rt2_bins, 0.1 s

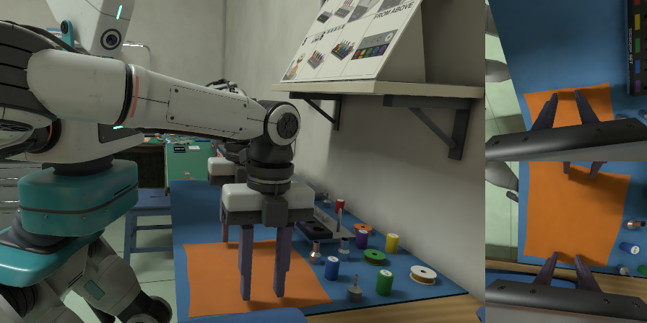R 508 -270 27, 0 0 -100, 94 34 0, 43. L 442 -87 26, 0 1 -100, 94 34 0, 43. Base. Camera 523 -716 326, -12 97 -21, 99 13 4

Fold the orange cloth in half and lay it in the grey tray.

0 128 128 125 128 128 128 170 128 128 125 128 128 128 170 128 128 128
